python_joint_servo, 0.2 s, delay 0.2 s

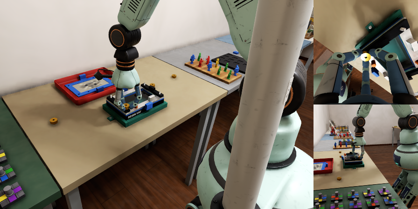R joints -13 23 121 -4 28 86, 380 92 75, -1 0 -100, 34 -94 0, 19, tips 0 -18 146, 15 9 147, -15 9 146. Torso joints 268. Base. Camera -133 478 509, 57 -61 -55, -69 -72 8
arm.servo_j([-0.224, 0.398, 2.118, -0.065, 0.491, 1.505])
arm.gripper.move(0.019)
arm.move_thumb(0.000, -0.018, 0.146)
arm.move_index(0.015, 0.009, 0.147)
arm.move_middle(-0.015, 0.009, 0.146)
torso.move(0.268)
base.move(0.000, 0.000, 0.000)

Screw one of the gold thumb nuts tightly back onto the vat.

arm.servo_j([-0.219, 0.395, 2.123, -0.055, 0.484, 2.452])
arm.gripper.move(0.004)
arm.move_thumb(0.000, -0.007, 0.141)
arm.move_index(-0.001, 0.005, 0.139)
arm.move_middle(-0.002, 0.000, 0.138)
